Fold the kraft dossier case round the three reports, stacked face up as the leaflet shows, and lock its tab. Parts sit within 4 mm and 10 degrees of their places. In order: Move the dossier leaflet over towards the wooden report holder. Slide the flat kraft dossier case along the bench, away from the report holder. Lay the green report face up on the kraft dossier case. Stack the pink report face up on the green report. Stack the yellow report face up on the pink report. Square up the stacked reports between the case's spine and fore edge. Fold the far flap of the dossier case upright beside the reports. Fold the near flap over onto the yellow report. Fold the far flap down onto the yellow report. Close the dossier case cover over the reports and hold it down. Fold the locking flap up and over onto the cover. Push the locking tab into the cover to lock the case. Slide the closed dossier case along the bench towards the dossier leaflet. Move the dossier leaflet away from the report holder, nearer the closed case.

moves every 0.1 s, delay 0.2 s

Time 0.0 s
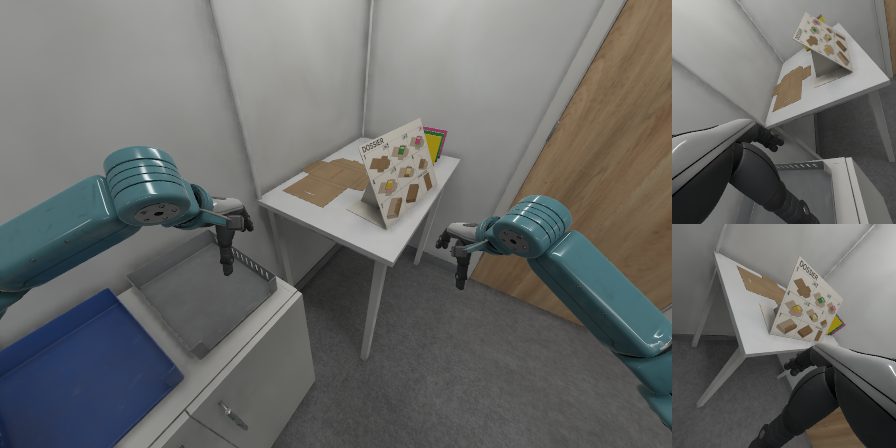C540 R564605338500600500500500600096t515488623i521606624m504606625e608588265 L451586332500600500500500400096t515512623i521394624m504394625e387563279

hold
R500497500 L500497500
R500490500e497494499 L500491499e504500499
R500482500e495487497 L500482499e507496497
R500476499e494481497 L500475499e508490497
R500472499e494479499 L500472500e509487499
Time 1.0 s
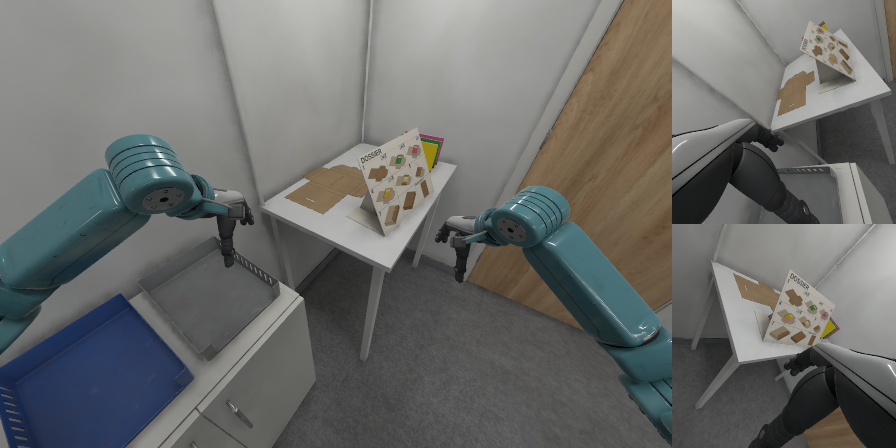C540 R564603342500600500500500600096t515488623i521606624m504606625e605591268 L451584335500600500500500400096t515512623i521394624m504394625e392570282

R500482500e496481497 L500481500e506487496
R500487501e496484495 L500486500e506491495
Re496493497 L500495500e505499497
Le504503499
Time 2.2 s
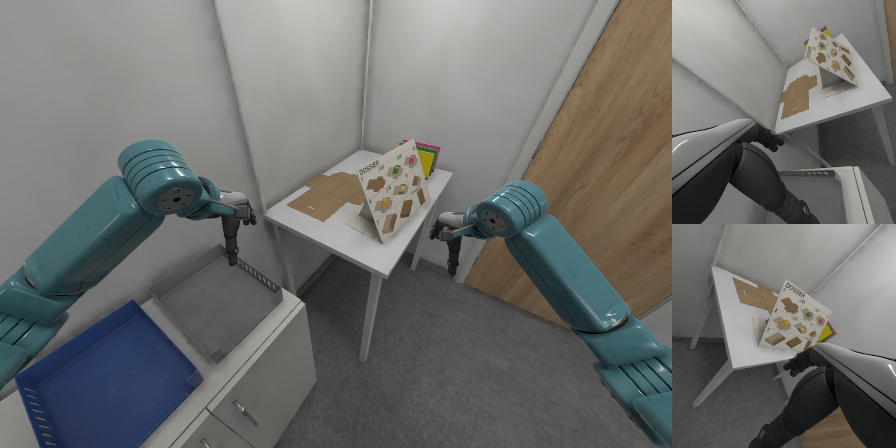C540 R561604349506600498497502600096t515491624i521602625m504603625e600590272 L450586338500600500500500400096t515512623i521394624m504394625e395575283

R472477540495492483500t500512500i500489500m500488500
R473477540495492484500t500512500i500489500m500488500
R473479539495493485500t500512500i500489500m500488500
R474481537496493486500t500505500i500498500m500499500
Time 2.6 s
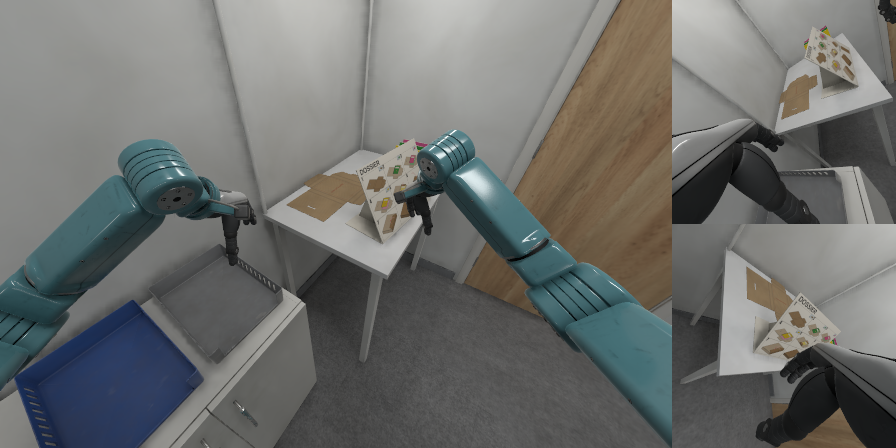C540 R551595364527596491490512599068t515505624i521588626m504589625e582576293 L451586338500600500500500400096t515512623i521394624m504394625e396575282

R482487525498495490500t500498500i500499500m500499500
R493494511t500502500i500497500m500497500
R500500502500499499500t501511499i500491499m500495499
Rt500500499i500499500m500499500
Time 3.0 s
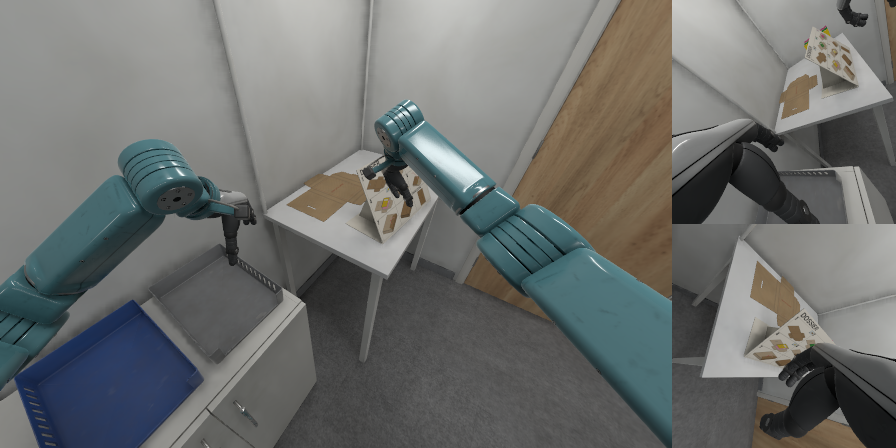C540 R542587378547587488484522596053t515513625i521580626m504581625e562558302 L451586338500600500500500400096t515512623i521394624m504394625e396575282

Rt499500500i500501500m500499500
Rt499498500i500502500
hold
B501498501
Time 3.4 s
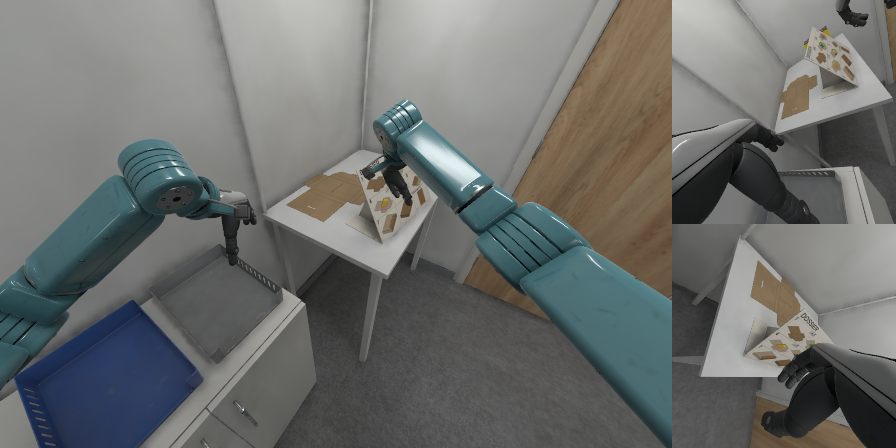C540 R542587378547587488484522596046t515516624i521577625m504578625e561557302 L451586338500600500500500400096t515512623i521394624m504394625e396575282

B502494504
B504488508
B506482512
B508476516
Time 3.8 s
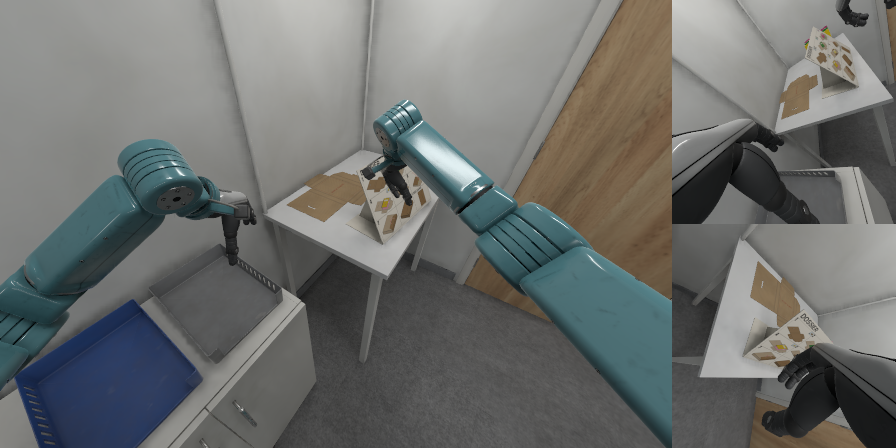C540 R542587378547587488484522596045t515517624i521577625m504577625e561558302 L451586338500600500500500400096t515512623i521394624m504394625e396575282

B511471519
B513466523
B514461526
R501500501 B516457529
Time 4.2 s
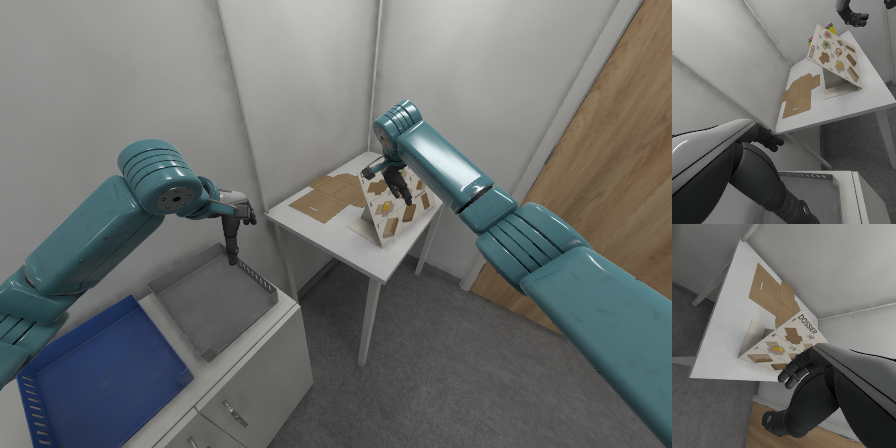C540 R542587378547587488484522596045t515517624i521577625m504577625e560558301 L451586338500600500500500400096t515512623i521394624m504394625e395575283

B518453532
B519449535
B520445537
B522442539
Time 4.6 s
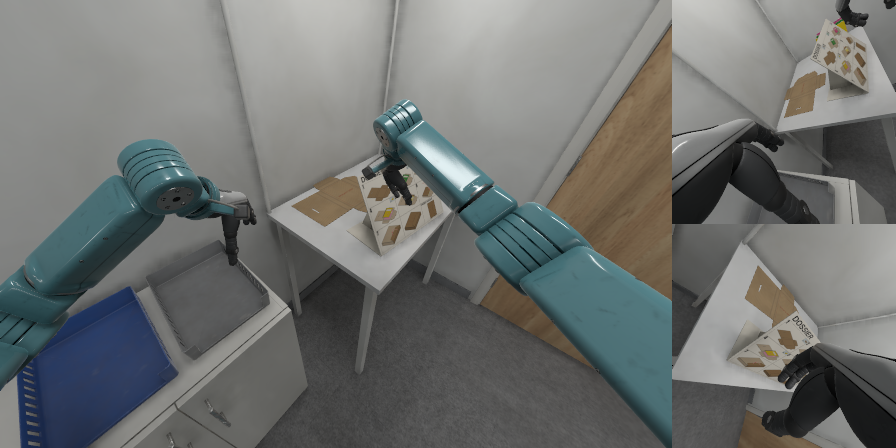C540 R542587379547587488484522596045t515517624i521577625m504577625e559557301 L451586338500600500500500400096t515512623i521394624m504394625e394575283

B524439541
B524437542
B525435544
B526434545
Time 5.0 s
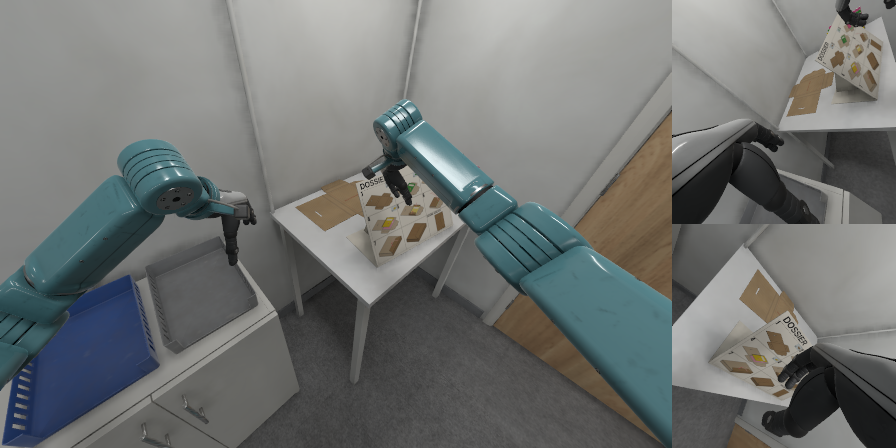C540 R542587379547587488484522596045t515517624i521577625m504577625e561557303 L451586338500600500500500400096t515512623i521394624m504394625e396575283

B526433545
B526433546
B526432546
B526433546
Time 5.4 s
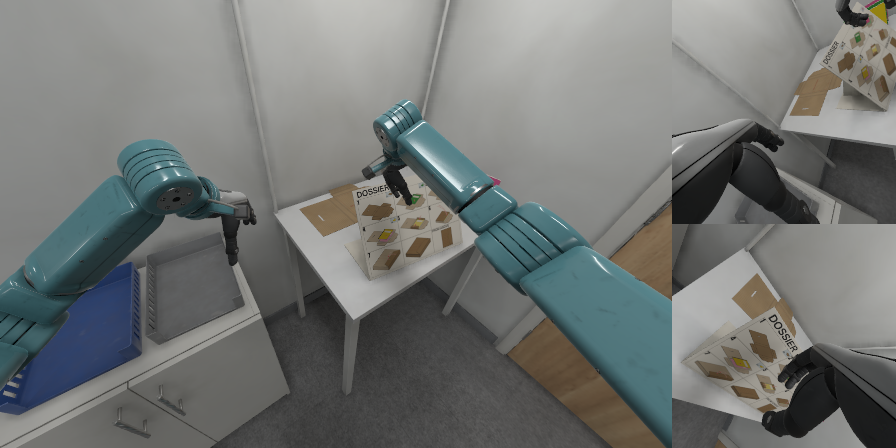C540 R542587379547587488484522596045t515517624i521577625m504577625e558557300 L451586338500600500500500400096t515512623i521394624m504394625e393575283

B526434545
B525435544
B524437542
B523439541
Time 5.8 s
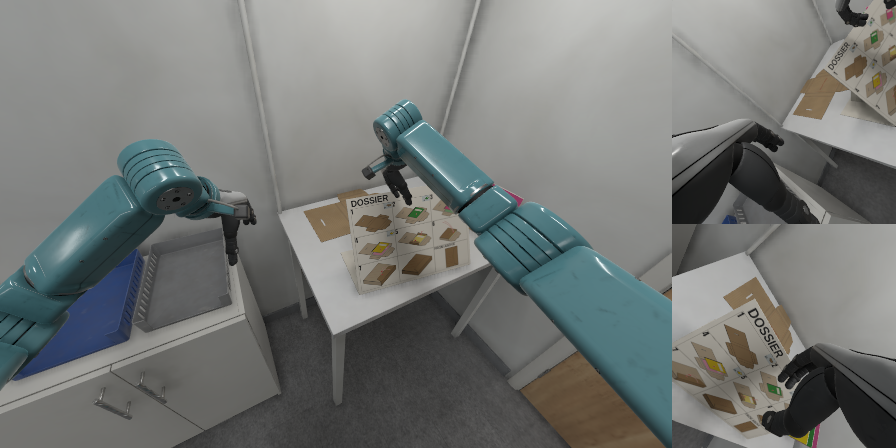C540 R542587379547587488484522596045t515517624i521577625m504577625e558557300 L451586338500600500500500400096t515512623i521394624m504394625e393575283

B523442539
B521445537
B519449535
B518452532
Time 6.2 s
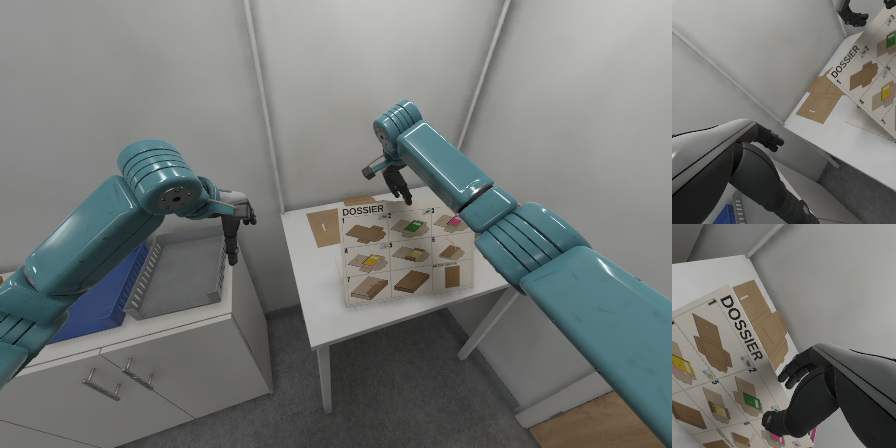C540 R542587379547587488484522596045t515517624i521577625m504577625e558557300 L451586338500600500500500400096t515512623i521394624m504394625e393575283

B516457529
B514461526
R499500500 B512466523
B511471520
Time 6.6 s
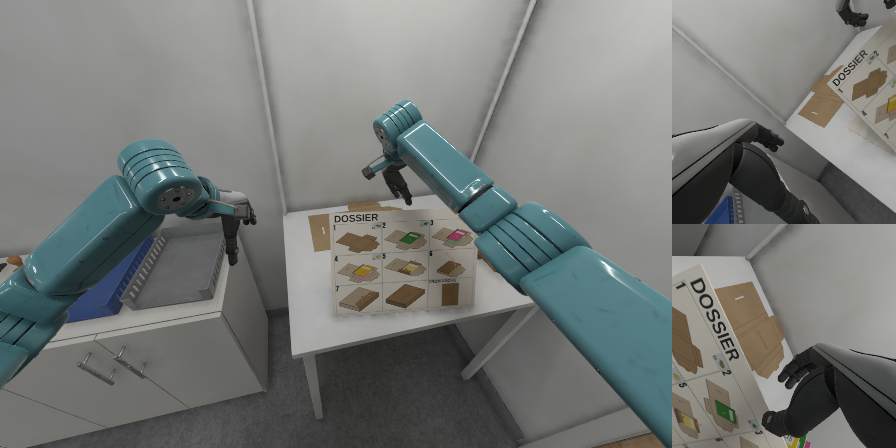C540 R542587379547587488484522596045t515517624i521577625m504577625e559557301 L451586338500600500500500400096t515512623i521394624m504394625e394575283

B509477516
B506482512
B504487508
B502493504
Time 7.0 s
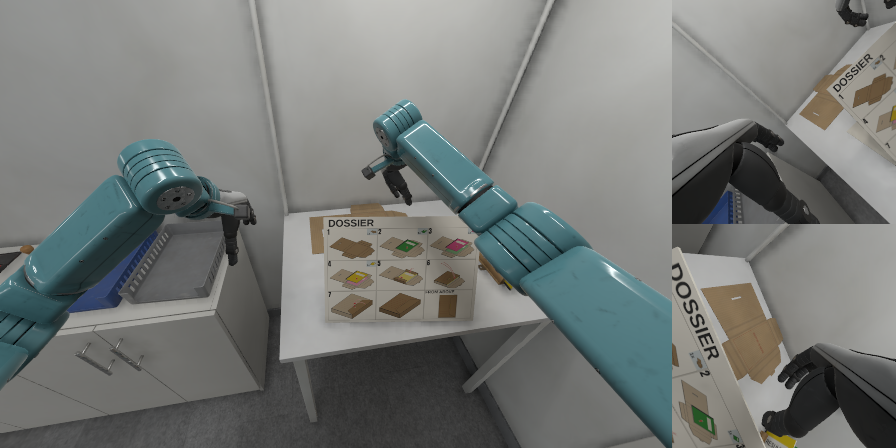C540 R542587378547587488484522596045t515517624i521577625m504577625e560557301 L451586338500600500500500400096t515512623i521394624m504394625e395575282

hold
hold
hold
Li499500500m500505500
